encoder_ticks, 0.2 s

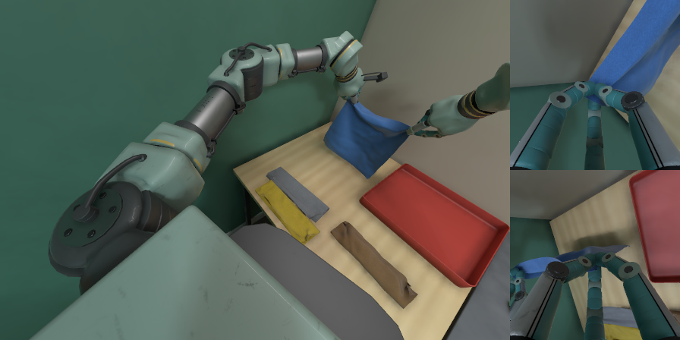R joints 110 15 -116 65 -91 57 12, 728 -61 267, 50 24 -83, -78 -29 -55, 0, tips 0 -6 148, 6 2 149, -9 5 149. L joints 98 24 -96 58 -114 58 -115, 795 160 269, 67 -20 -72, -61 -70 -37, 0, tips 0 7 148, 7 -2 149, -8 -5 149. Torso joints 362. Base. Camera 87 50 592, 49 41 -77, 64 -77 0
3303,2220,723,2786,1010,2696,2188,0,0,-6,148,6,2,149,-9,5,149,3160,2321,960,2709,752,2704,744,0,0,7,148,7,-2,149,-8,-5,149,362,0,0,2048

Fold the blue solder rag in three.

3306,2218,718,2800,1011,2708,2195,6,0,7,141,-12,-7,137,10,-6,137,3166,2327,949,2723,757,2729,738,0,0,-2,144,-5,3,143,3,2,143,362,0,0,2048
